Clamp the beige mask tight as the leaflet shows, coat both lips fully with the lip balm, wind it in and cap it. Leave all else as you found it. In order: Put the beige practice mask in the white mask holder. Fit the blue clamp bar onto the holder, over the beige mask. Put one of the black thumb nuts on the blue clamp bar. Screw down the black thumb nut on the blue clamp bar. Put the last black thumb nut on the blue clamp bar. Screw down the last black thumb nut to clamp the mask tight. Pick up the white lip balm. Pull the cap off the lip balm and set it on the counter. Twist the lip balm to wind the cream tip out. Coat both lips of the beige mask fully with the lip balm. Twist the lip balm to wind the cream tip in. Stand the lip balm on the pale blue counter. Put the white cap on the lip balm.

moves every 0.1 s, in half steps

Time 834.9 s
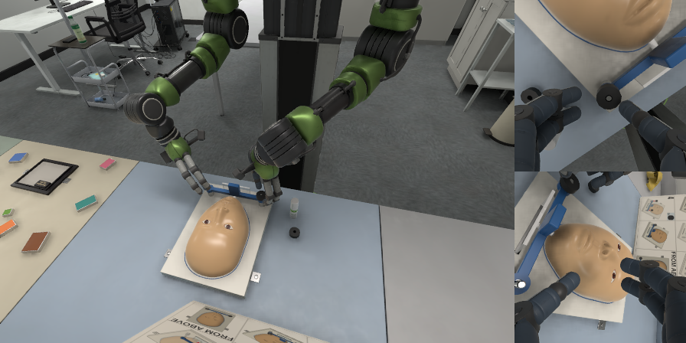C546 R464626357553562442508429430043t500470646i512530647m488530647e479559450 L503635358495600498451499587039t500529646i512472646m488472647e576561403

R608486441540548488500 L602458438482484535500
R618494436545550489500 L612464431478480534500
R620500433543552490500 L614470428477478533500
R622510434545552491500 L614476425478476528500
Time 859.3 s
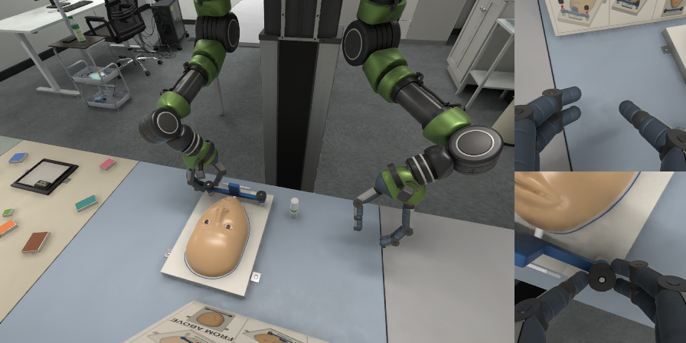C546 R461640372500600500403500475022t500480645i512519647m488520646e473560445 L560624320460580455419492559040t500529646i512472646m488472647e570560414

Rt500529485i500476490m500477491
Rt500530483i500475488m500476489
Rt500530483
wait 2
R499498502498518499500
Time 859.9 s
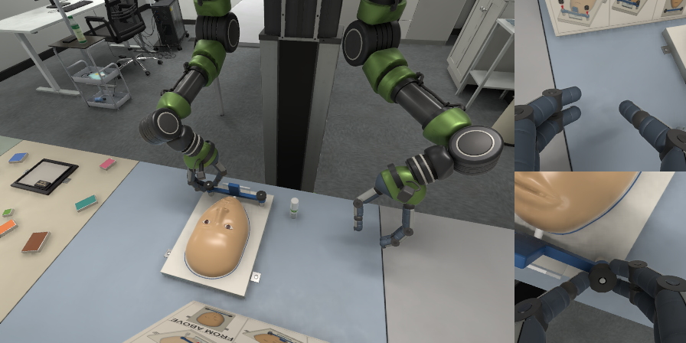C546 R461641372499600500403500475019t500482644i512518646m488518646e473560445 L560624320460580455419492559040t500529646i512472646m488472647e570560414

R499498502498536499500
R499496502498556499500
R499498502500564500500
R499498502500568500500
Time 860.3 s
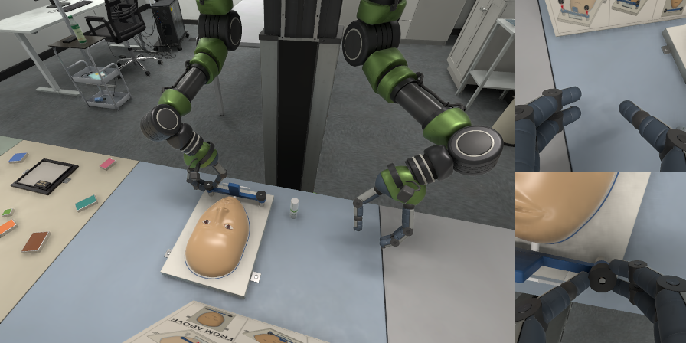C546 R461641372500600500400500500019t500482644i512518646m488518646e475559448 L560624320460580455419492559040t500529646i512472646m488472647e570560414

R499498502500568500500
R499496502498566499500
R500496503498562499500
R500496503498556499500
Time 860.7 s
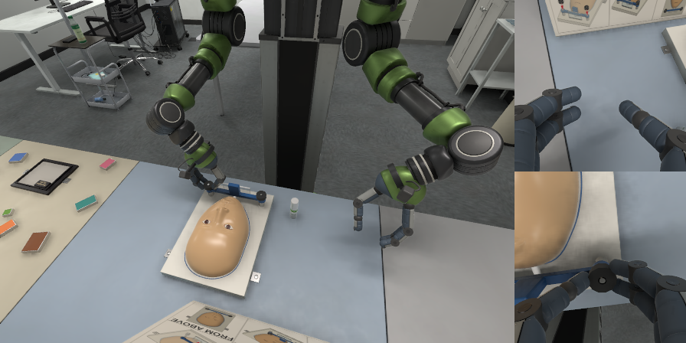C546 R461641372500600500407500536019t500482644i512518646m488518646e477558453 L560624320460580455419492559040t500529646i512472646m488472647e570560414

R500498503500552500500
R500498503500550500500
R500496503500550500500
R500496503498550499500
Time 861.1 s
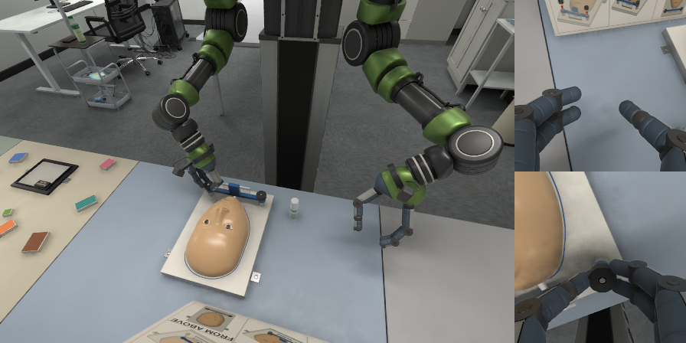C546 R461641372500600501421499561019t500482644i512518646m488518646e479557458 L560624320460580455419492559040t500529646i512472646m488472647e570560414

R500496503498550499500
R500496503497552500500
R500496503499550502500
R500496503499540502500
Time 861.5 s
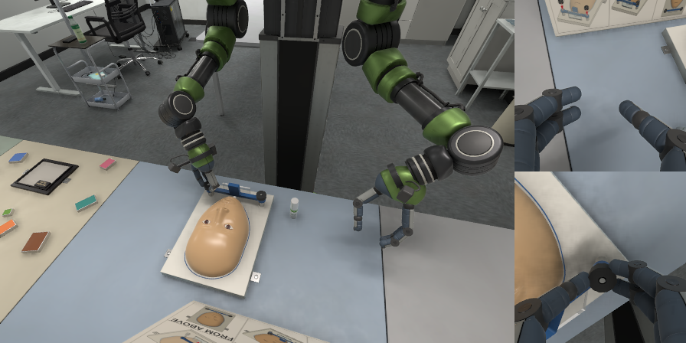C546 R461641372500600500441500581019t500482644i512518646m488518646e479556462 L560624320460580455419492559040t500529646i512472646m488472647e570560414

R500496503498530499500
R500496503498522499500
R500496503498520499500
R500496503500520500500
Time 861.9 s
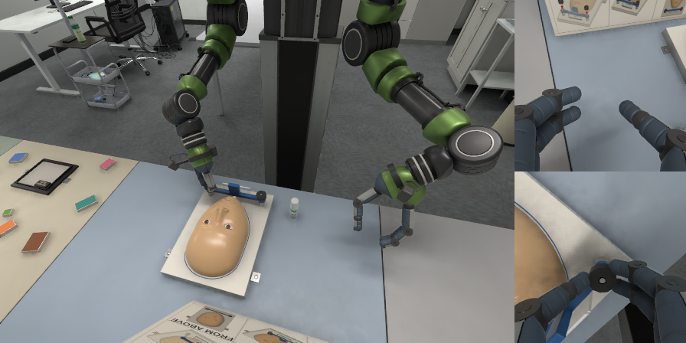C546 R461641372500600500453500588019t500482644i512517646m488518646e479555464 L560624320460580455419492559040t500529646i512472646m488472647e570560414

R500496503500520500500
R500496503500520500500
R500498503500520500500
R500498503500498500500
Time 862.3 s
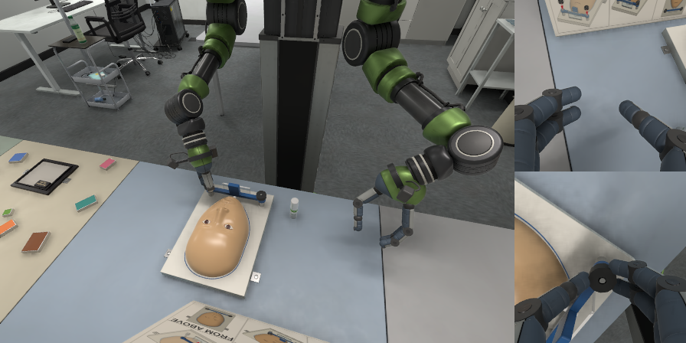C546 R461641372500600500460500592019t500482644i512517646m488518646e479555465 L560624320460580455419492559040t500529646i512472646m488472647e570560414

hold
hold
hold
hold
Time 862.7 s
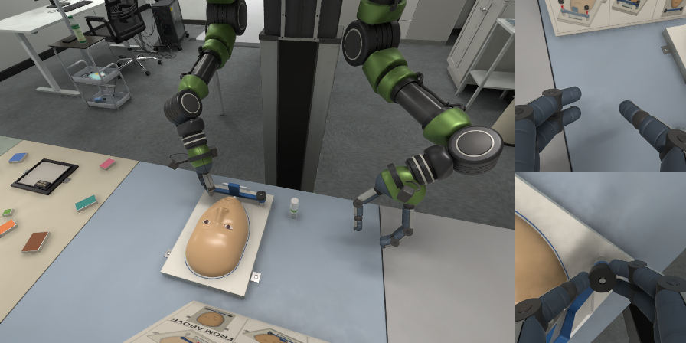C546 R461641372500600501457499590019t500482644i512517646m488518646e479555464 L560624320460580455419492559040t500529646i512472646m488472647e570560414

R500498503t500525488i500479491m500478491
Rt500511496i500491497m500491497
Rt500499500i500501500m500501500
Rt500498500i500502500m500502500
Rt500498500i500503500m500503500
Rt500497500i500504500m500503500
Rm500503500
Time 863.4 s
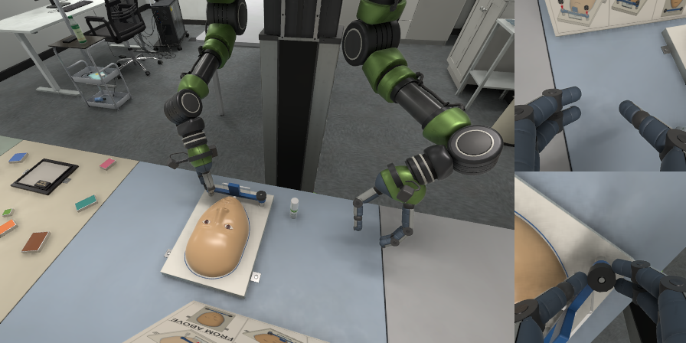C546 R461641372500600501458499591027t500478644i512521646m488522646e479555464 L560624320460580455419492559040t500529646i512472646m488472647e570560414

Rm500502500
Rt500498500i500503500m500502500
hold
Rt500498501
Rt500498501
Rm500501501
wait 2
R502482501t500498500i500502501m500502500
R506464500496496502500
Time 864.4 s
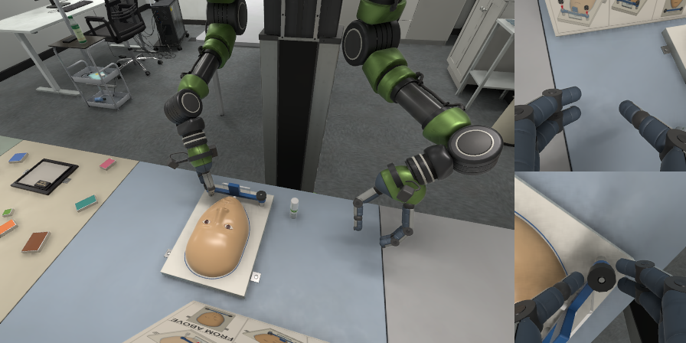C546 R461640372500600501458500591035t500474645i512525646m488526647e479555464 L560624320460580455419492559040t500529646i512472646m488472647e570560414

R524446494486484504500
R545438491475468507500i500501500
R569440489464450511500
R586448487456436514500
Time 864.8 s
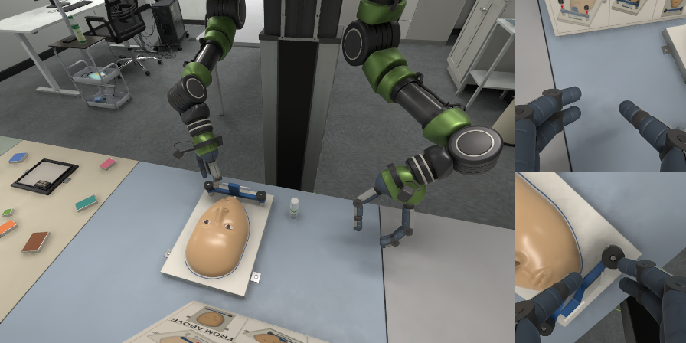C546 R465632370498600492449506586038t500472645i512526647m488527647e478552471 L560624320460580455419492559040t500529646i512472646m488472647e570560414

R599462491453424514500
R607476493454418516500
R614492494454416516500
R619504495456414517500
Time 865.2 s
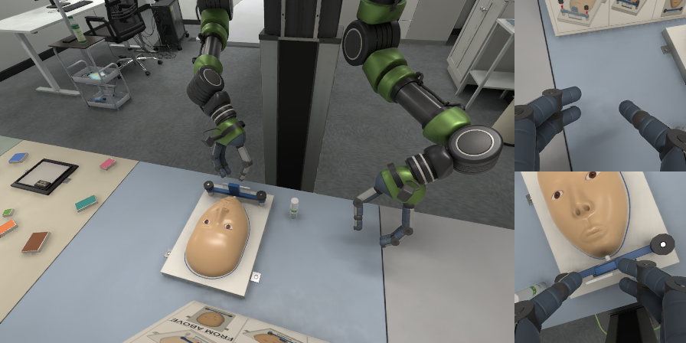C546 R481626368498594466417518553038t500472645i512527647m488527647e468549479 L560624320460580455419492559040t500529646i512472646m488472647e570560414

R619512492456414517500
R617516491456416520500
R610520490457422518500
R600522489460428518500
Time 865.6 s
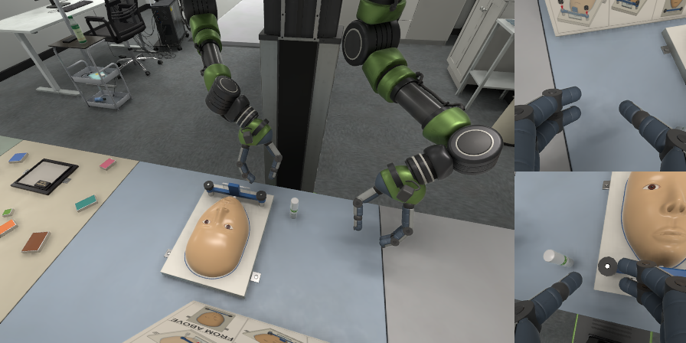C546 R501627367510583445401515504038t500472645i512527647m488527647e456551474 L560624320460580455419492559040t500529646i512472646m488472647e570560414

R588522487467438516500
R574522488471448515500
R556522485481464510500
R537520485488478505500
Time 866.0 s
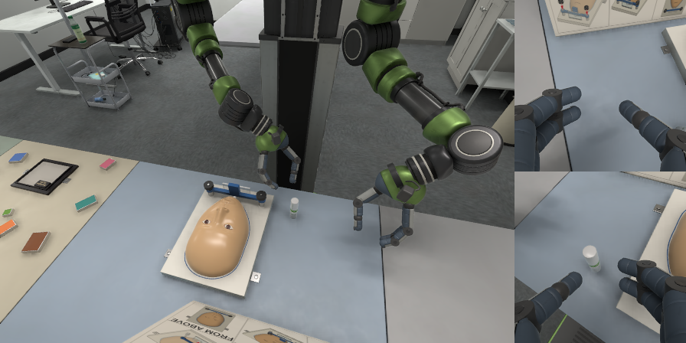C546 R516631364525572435406502466038t500472645i512527647m488527647e453554465 L560624320460580455419492559040t500529646i512472646m488472647e570560414

R521514489
hold
R501502498500498500500
R500500500
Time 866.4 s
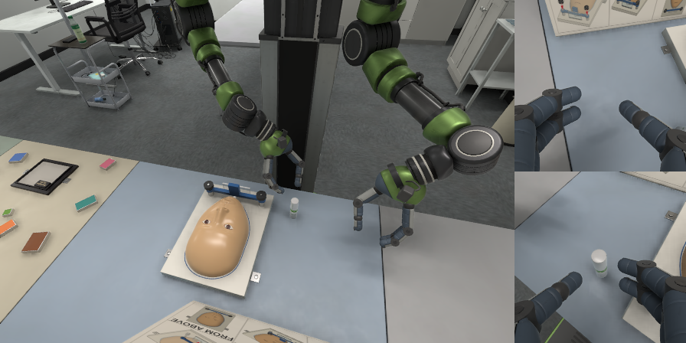C546 R519633363527571435408500462038t500472645i512527647m488527647e454555462 L560624320460580455419492559040t500529646i512472646m488472647e570560414

hold
hold
R504512493
R509524484
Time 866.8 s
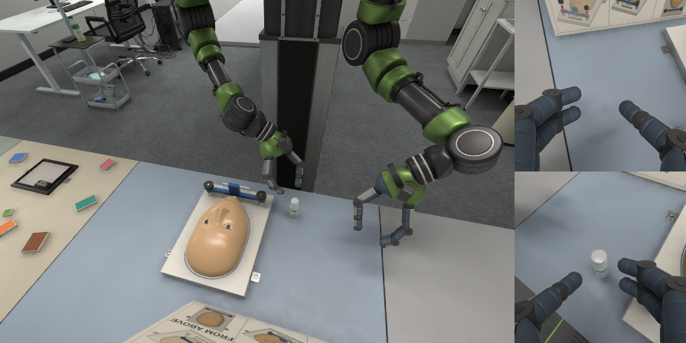C546 R519634362528571435408500461038t500472645i512527647m488527647e455555462 L560624320460580455419492559040t500529646i512472646m488472647e570560414

R514534475499498502500
R514536472
R514532472
R511528475
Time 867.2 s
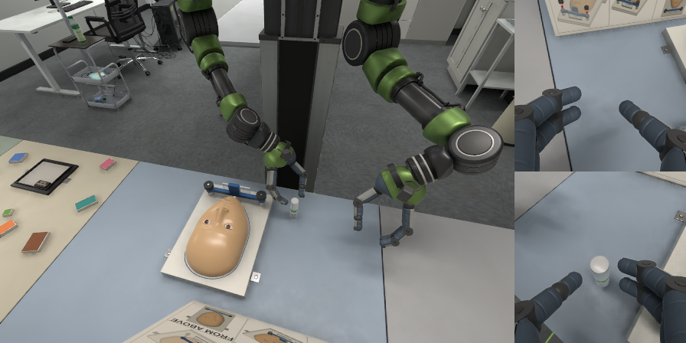C546 R522640357528570435408500461038t500472645i512527647m488527647e458558455 L560624320460580455419492559040t500529646i512472646m488472647e570560414

R509522481
R508518485
hold
R501504496
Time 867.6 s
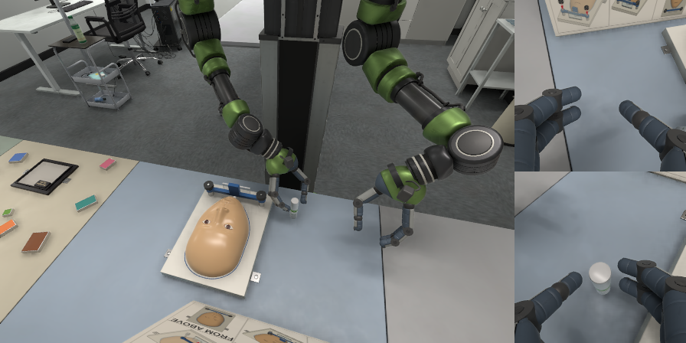C546 R523643355528570435408500461038t500472645i512527647m488527647e460559451 L560624320460580455419492559040t500529646i512472646m488472647e570560414

hold
Rt500504500i500495500m500495500
Rt500505500
Rt500505500i500494500m500495500
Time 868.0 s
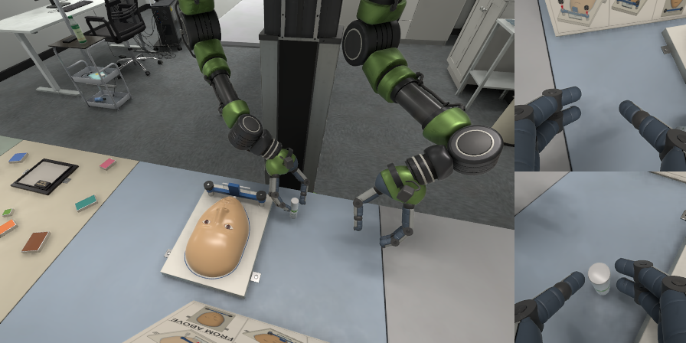C546 R523643354528570435408500461031t500476645i512523647m488524647e460559451 L560624320460580455419492559040t500529646i512472646m488472647e570560414

Rt500505500i500494500m500495500
Rt500505500i500494500m500495500
Rt500505500i500494500m500495500
Rt500505500i500494500m500495500
